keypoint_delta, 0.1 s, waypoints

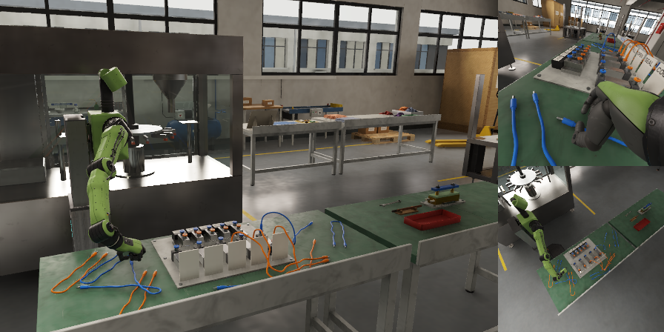R -457 747 1446, -15 92 37, 92 -1 39, 9, tips 17 30 106, 18 64 108, 6 43 74, -10 40 66. Base. Camera 1629, 0 24 97, 100 -1 0

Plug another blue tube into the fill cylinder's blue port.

R495520515494500497502500502t500500500i500500500m501500500r500500501 B500500500
